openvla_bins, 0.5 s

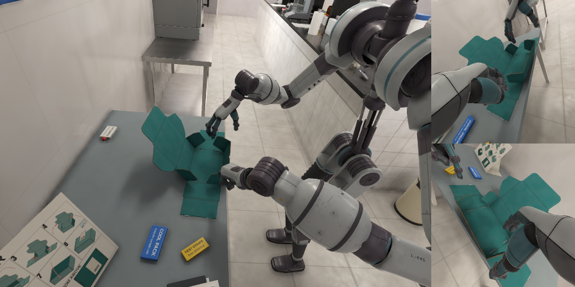R 42 -60 1114, -1 76 66, -90 29 -34, 110, tips 22 -6 153, 30 122 155, 6 126 155. L 52 174 847, -13 73 67, 62 59 -52, 0, tips 44 -96 117, 40 -136 150, 8 -50 80. Base. Camera 1575, 8 -77 -63

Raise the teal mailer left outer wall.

132 142 110 124 148 154 149 128 143 128 128 114 128 128 113 128 128 128 128 128 128 128 0 128 128 128 128 128 128 128 128 128 128 128 128
